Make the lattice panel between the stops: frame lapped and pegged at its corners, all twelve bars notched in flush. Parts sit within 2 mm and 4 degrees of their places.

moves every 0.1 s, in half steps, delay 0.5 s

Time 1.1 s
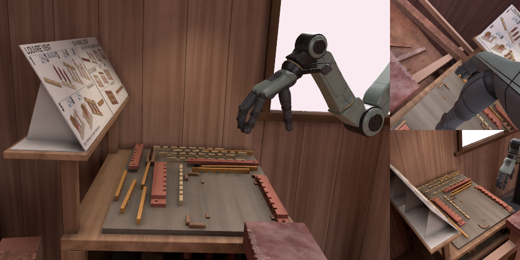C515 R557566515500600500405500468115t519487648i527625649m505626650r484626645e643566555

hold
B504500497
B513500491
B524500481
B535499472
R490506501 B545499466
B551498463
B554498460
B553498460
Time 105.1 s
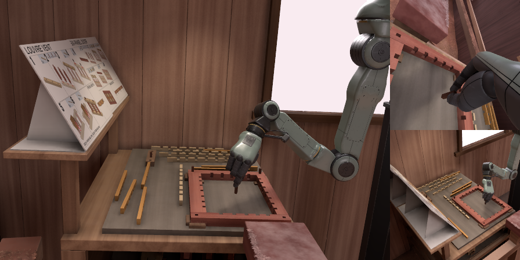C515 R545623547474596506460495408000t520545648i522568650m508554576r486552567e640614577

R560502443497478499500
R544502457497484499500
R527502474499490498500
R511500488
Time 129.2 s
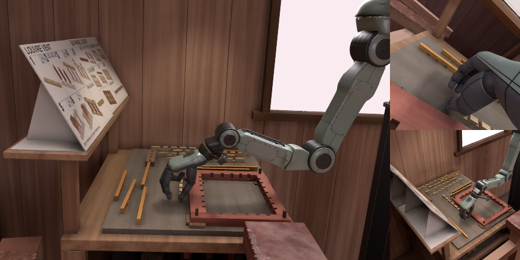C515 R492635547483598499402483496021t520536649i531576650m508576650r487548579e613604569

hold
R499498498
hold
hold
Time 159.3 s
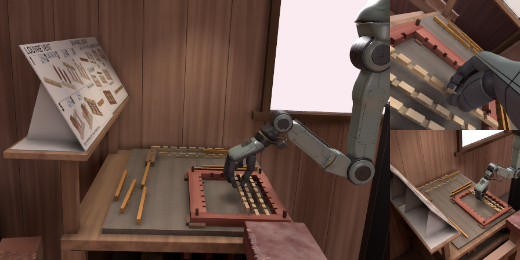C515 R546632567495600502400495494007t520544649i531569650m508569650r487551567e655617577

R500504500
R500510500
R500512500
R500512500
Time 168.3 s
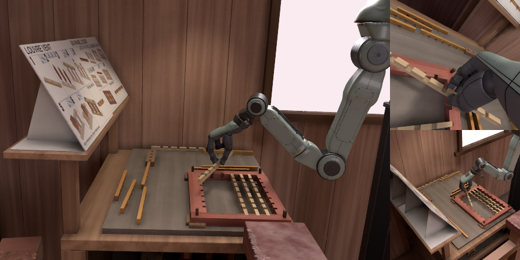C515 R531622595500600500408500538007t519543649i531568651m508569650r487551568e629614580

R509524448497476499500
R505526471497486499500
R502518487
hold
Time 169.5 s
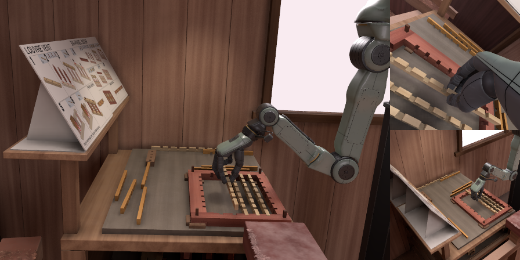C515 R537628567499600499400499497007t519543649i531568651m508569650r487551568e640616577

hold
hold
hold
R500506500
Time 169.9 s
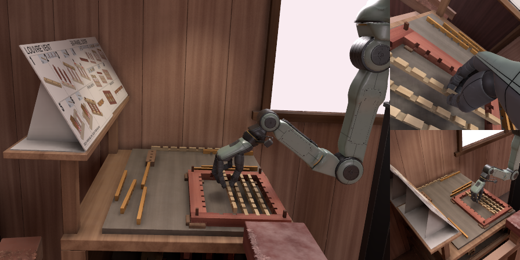C515 R537632567498600497400498498007t519543649i531568651m508569650r487551568e643616577

R500512500
R500514500502500499500
R500512500
R500510500
R500510500t501508498i499495498m500497499r500501499
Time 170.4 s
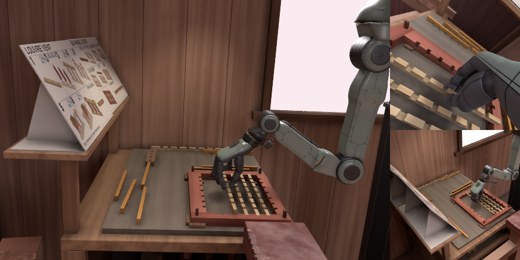C515 R536633567497600497400497498007t519543649i531568651m508569650r487551568e644616577

Rt500503499i500498499m500499499r500501500
Rt500499500i500501500m500501500r500499500
Rr500499501
Rt500499500i500501500m500501500
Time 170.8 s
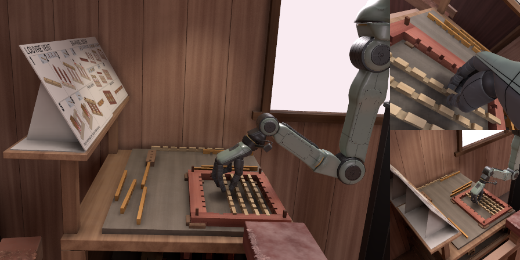C515 R536636567498600498400498498007t519543649i531568651m508569650r487551568e645616577

Rt500499500i500501500m500501500
Rt500497500i500503500m500503500
Rt500496500i500504500m500504500
Rt500497500i500505500m500503500r500499503
Rt500499500i500502500m500501500r500499506
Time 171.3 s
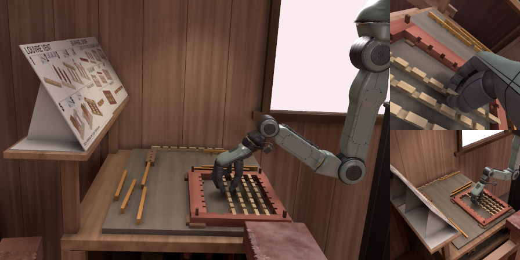C515 R536637567498600498400498498010t519541649i531570651m508571650r487551568e646617577

R500496500r500499507
R499474504500502500500r500499506
R496454514500506500500r500499505
R489460546500516500500
R481478579501528502500r500500502
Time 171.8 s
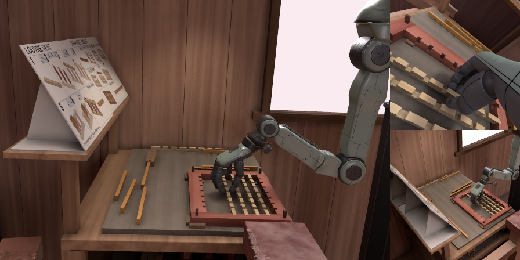C515 R536637567498600498400498498018t519537649i531575651m508574650r487550571e646617577

R478492595501534504500
R477498597501536504500r500500501
R477500597501536504500
R477500597503536503500
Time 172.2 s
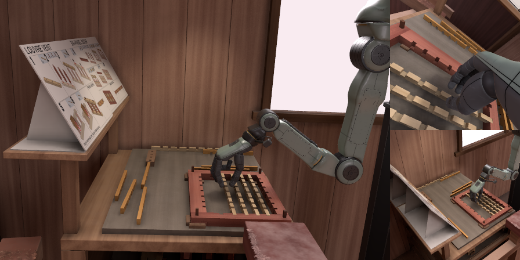C515 R535630572497600498400497504018t519538649i531574651m508574650r487548578e642616577

R476500600505536502500
R476500600505536502500
R477502599503536503500
R477502599503538503500
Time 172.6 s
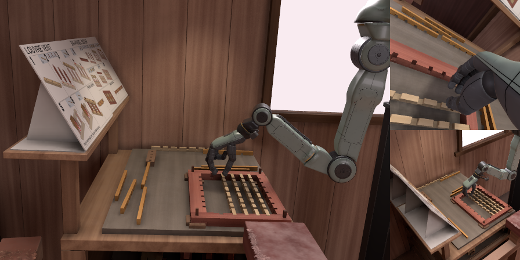C515 R530629593494600498405495530018t519538649i531574651m508574650r487548580e637616579

R475500598505538502500
R475500598507536502500
R475500598505536502500
R475500598505536502500
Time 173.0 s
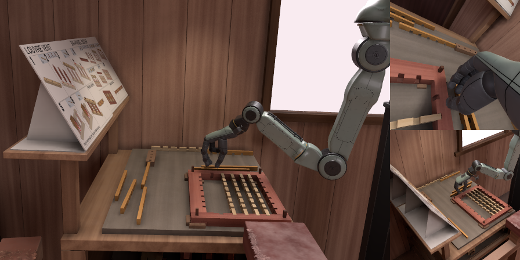C515 R525629612493600502415493552018t519538649i531574651m508574650r487548580e632615581

R476500600507536502500
R475500598507536502500
R475500598505536502500
R475500598505536502500
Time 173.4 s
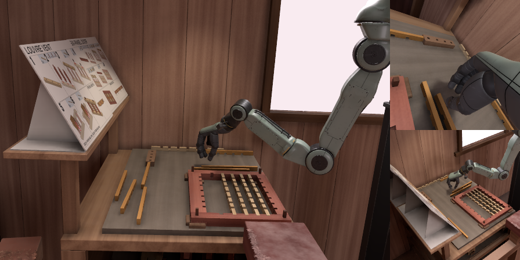C515 R519629637492600506435490576018t519538649i531574651m508574650r487548580e620611588

R475500598506536500500
R474500596506536500500
R477504591504534501500
R479510579504530501500
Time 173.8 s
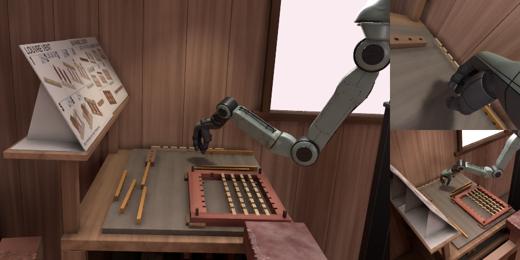C515 R514629656493599511455488589018t519538649i531574651m508574650r487548580e611607593

R484516557504522501500
R490520533504512501500
R496514514503506501500
hold
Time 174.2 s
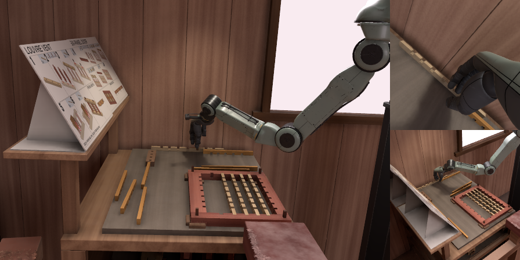C515 R508629678497599515481485597018t519538649i531574651m508574650r487548580e597597603

hold
hold
R498514501
R498528501
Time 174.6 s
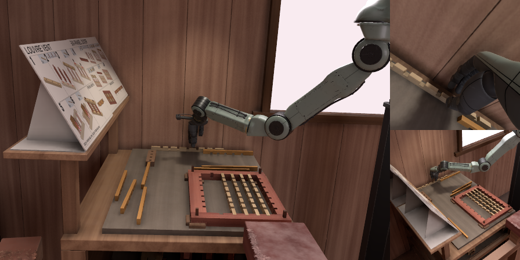C515 R505633689499599517495483598018t519538649i531574651m508574650r487548580e588588610

R500528500
R501522497
R499512498
R500504500
hold
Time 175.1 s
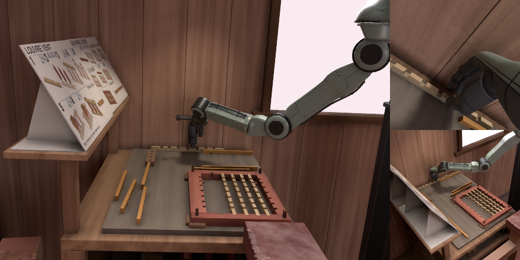C515 R505635689499599517496483598018t519538649i531574651m508574650r487548580e588588610

Rt500503499i500496499m500499500
Rt500506499i500493499m500495500
Rt500506500
Ri500495500m500495500
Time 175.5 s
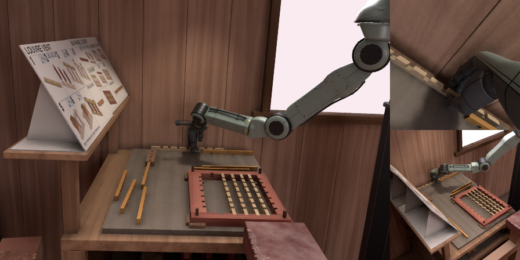C515 R505639689499599517496483598018t519538649i531574651m508574650r487548580e588588610

Rt500498500i500501500m500495500
Rt501503499i499499500m500499500
Rt501507498i499497499m500499499r500500498
Rt501512497i499495499m500498498r500500496
R499496498t501511497i499495498m500496498
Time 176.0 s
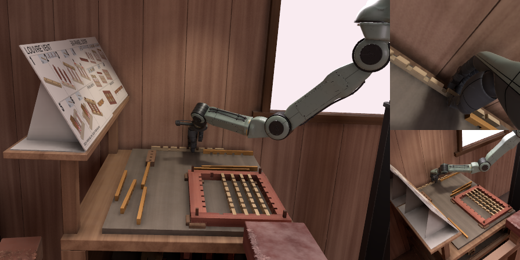C515 R505639689499599517496483598009t519542649i531569650m508570650r487548580e588588610

R499472498t501511497i499494498m500495498r500500496
R502446493500496500500r500500497
R505436473500490500500r500500497
R509438452500484500500r500501497
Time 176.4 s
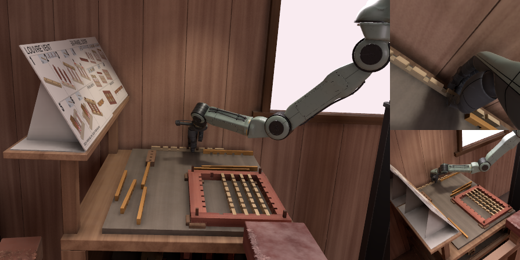C515 R505639689499599517496483598009t519542649i531569650m508569650r487548579e588588610

R511452435499476498500
R513470417499470498500r500501497
R516488407500466500500
R516498406500464500500r500501497
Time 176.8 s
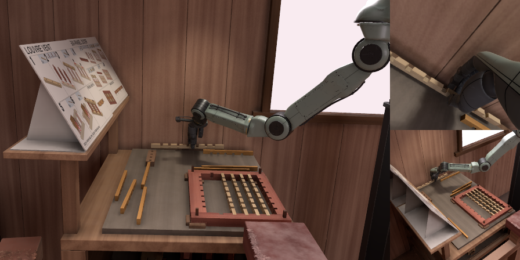C515 R505631688498598517494483598007t519543649i531568650m509569650r487549574e590590608

R516502406499466498500
R516502406499466498500
R516502406500464500500r500501499
R516502406498464501500
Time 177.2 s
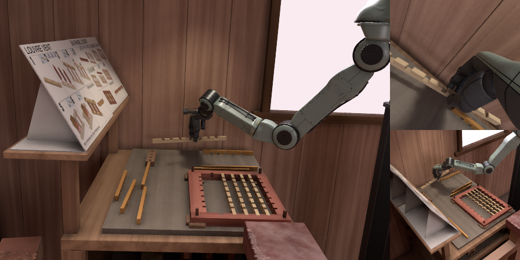C515 R508622672495598517475482595007t519543649i531568650m509569650r487550570e599599600

R516502406497466499500
R516502406497466499500
R516502406497464499500
R516502406499464498500
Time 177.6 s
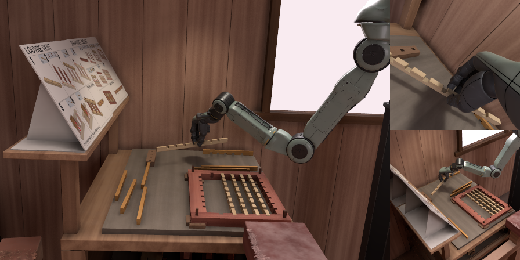C515 R511621654492598516453482587007t519543649i531568650m509569650r487551568e608606593

R516502406500466500500
R516502406498466501500
R516502406497464499500
R516502406497464499500
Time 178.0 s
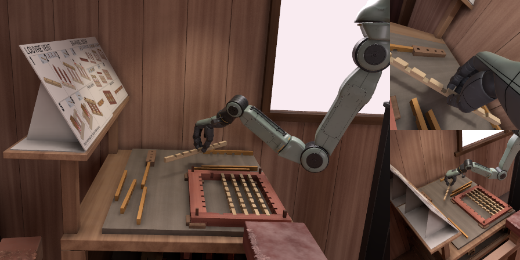C515 R515621630487598513430482569007t519543649i531568650m509569650r487551567e621612585

R516502406497464499500
R514502406498464501500
R514504406498464501500
R516504406497466499500
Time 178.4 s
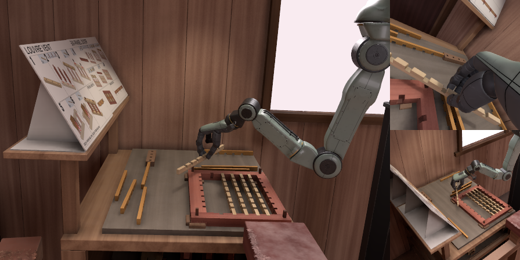C515 R519621609484598509414482548007t519543649i531568650m509569650r487551567e630614580

R513508411497468499500
R512514419497470499500
R509522440498476501500
R505528465498486501500
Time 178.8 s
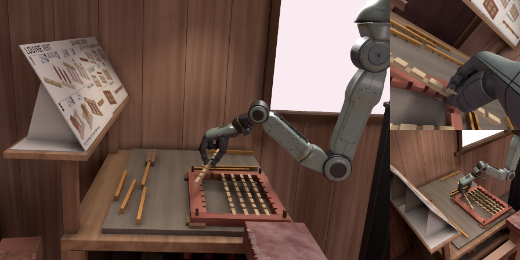C515 R522621591483598505405482526007t519543649i531568650m509569650r487551567e635615578

R502520482497494499500
R502510495
hold
hold
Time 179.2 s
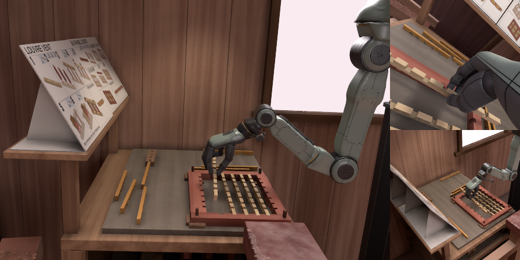C515 R526624570482598501402482500007t519543649i531568650m509569650r487551567e641616577

R496508501497502492500
R494516502495504487500
R496514501497504491500
R499510498
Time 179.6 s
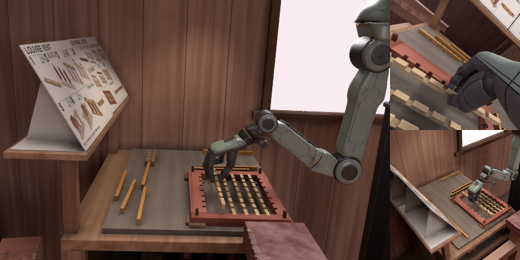C515 R527627566483599499402483496007t519543649i531568650m509569650r487551567e642616577

R502508499
R502510499
R500512500
R498510501
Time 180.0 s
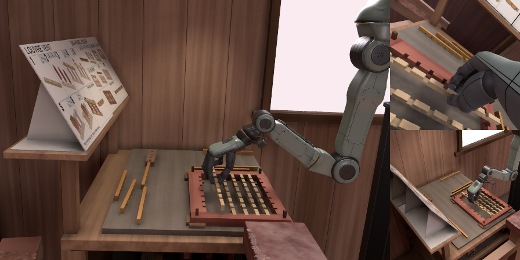C515 R526630567489599497401489498007t519543649i531568650m509569650r487551567e639616577

hold
R500500500
R500500500
hold
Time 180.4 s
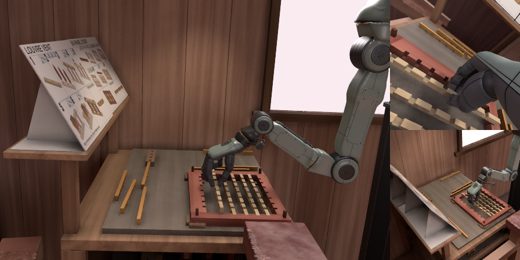C515 R526631566489599497401489499007t519543649i531568650m509569650r487551567e639616577

R500502500
R500506500
R500510500
R500512500
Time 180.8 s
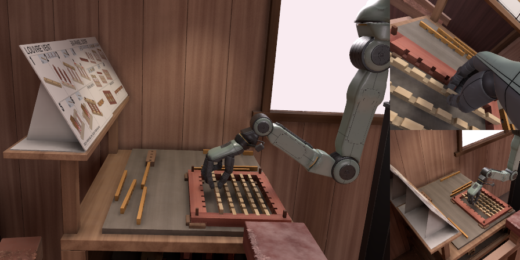C515 R526633566489599497401489499007t519543649i531568650m509569650r487551567e640616577

R500512500
R500512500
R500510500t501508498i499497499m499496498
R500506500t500503499i500499499m500499499
Rt500499500i500501500m500501500
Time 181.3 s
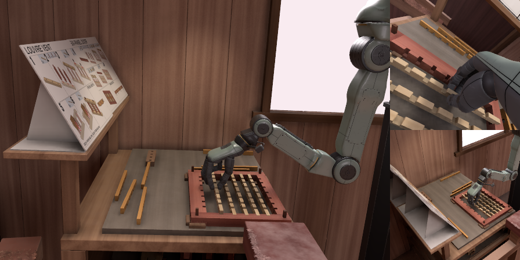C515 R526634566489599497401489499007t519543649i531568650m509569650r487551567e641616577

hold
Rt500499500i500501500m500501500
Rt500499500i500501500m500501500
Rt500497500i500503500m500503500
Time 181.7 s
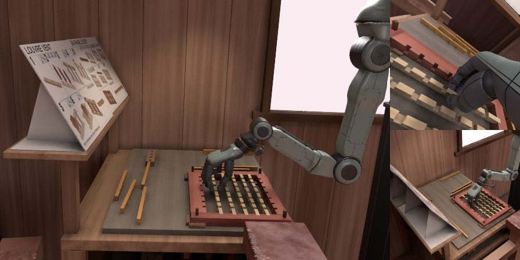C515 R526637566489599497401489499007t519542649i531568650m508569650r487551567e642616577

Rt500496500i500503500m500504500
Rt500498500i500504500m500503500r500499503
Ri500502500r500499506
Rt501501500r500499506
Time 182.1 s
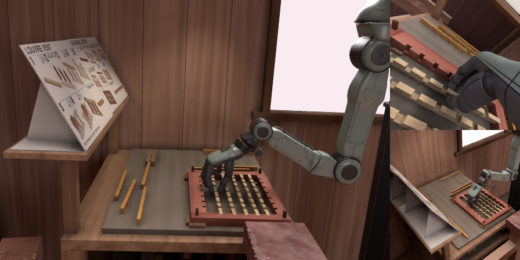C515 R526637566489599497401489499010t519541649i531569650m508570650r487551567e642616577

Rr500499507
Rr500499506
Rr500499505
Rr500499503
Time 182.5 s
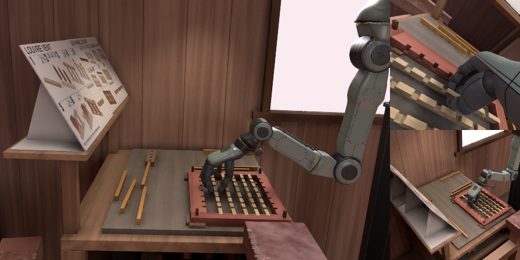C515 R526637566489599497401489499017t519537649i531573650m508574650r487551568e642616577

R500498500
R500480500
R500462500
R500460500
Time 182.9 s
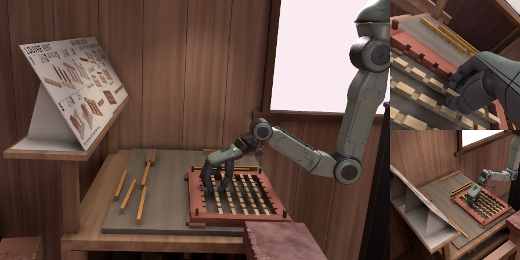C515 R526637566489599497401489499017t519538649i531574650m508574650r487549577e642616577

R500468500
R500482500
hold
hold
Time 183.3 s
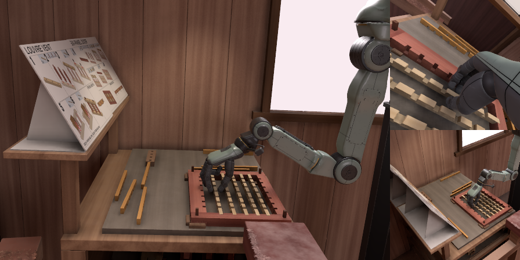C515 R526635566489599497401489499017t519538649i531574650m508574650r487548580e641616577

hold
Rt500498500i500503501m500499500
Rt500488502i499515503m499491493
Rt499470503i496532503m498478472
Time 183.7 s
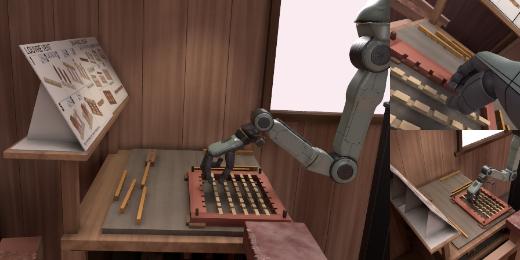C515 R526628566489599497401489499017t519538649i531574650m508574650r487548580e638616576

Rt500462501i493539500m499479453
Rt501464497i490534495m500490453
Rt501476495i493520495m501499473
Ri496509497m501500490
Rm501501495
